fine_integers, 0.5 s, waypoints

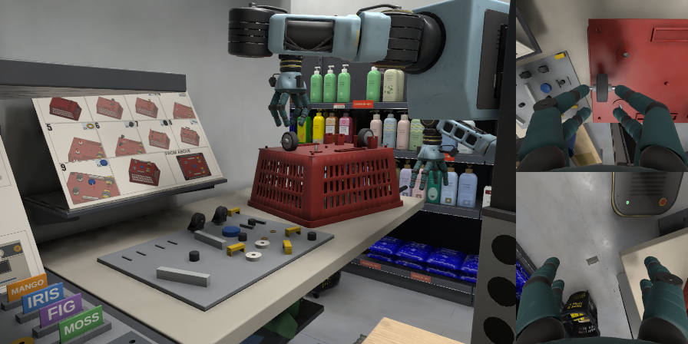R 334 -302 47, 0 0 -100, 0 100 0, 112, tips 19 -66 131, 19 66 131, -19 66 131, -19 -66 131. L 425 220 264, 0 0 -100, 5 -100 0, 33, tips 19 25 131, 19 -25 131, -19 -25 131, -19 24 131. Base. Camera -444 859 303, 84 -52 -17, -52 -85 0
33367,-30153,4659,-1,-31397,-4,11170,1857,-6584,13116,1857,6569,13122,-1857,6569,13122,-1857,-6568,13122,42528,22035,26416,-31390,-855,1,3337,1868,2469,13080,1857,-2488,13118,-1857,-2466,13082,-1857,2444,13063,0,0,0

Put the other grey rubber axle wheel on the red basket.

33360,-30138,4650,0,-31404,-7,11170,1857,-6583,13117,1857,6567,13123,-1857,6567,13123,-1857,-6567,13123,42507,22011,22815,-31394,-991,20,3324,1868,2473,13073,1857,-2480,13121,-1857,-2477,13077,-1857,2481,13071,2,29,-5
